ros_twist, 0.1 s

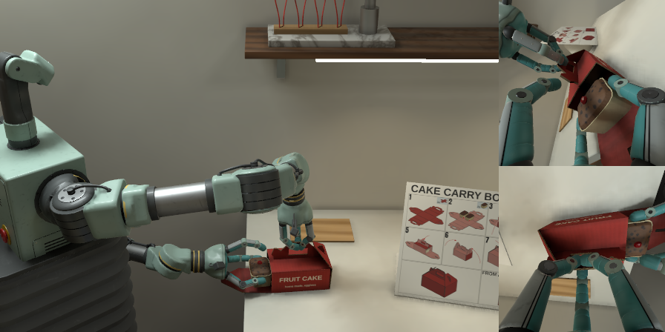R 591 -300 118, 14 -2 -99, -29 95 -6, 0, tips 0 -7 146, 6 0 145, -8 5 147. L 508 -240 65, 83 -56 -7, -51 -70 -50, 84, tips 0 53 147, 38 -22 147, -46 -28 147. Base. Camera -366 -1282 1102, 55 68 -48, 78 -63 0

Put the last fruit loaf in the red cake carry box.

right_twist: {linear: {x: 0.000, y: 0.000, z: 0.000}, angular: {x: 0.00, y: 0.00, z: 0.00}}
right_gripper: {position: 0.012}
right_thumb: {thumb_x: 0.000, thumb_y: 0.000, thumb_z: 0.000}
right_index: {index_x: 0.000, index_y: 0.000, index_z: 0.000}
right_middle: {middle_x: 0.000, middle_y: 0.000, middle_z: 0.000}
left_twist: {linear: {x: 0.003, y: 0.001, z: -0.019}, angular: {x: 0.00, y: 0.00, z: 0.00}}
left_gripper: {position: 0.068}
left_thumb: {thumb_x: 0.000, thumb_y: 0.000, thumb_z: 0.000}
left_index: {index_x: 0.000, index_y: 0.000, index_z: 0.000}
left_middle: {middle_x: 0.000, middle_y: 0.000, middle_z: 0.000}
cmd_vel: {linear: {x: 0.000, y: 0.000}, angular: {z: 0.00}}
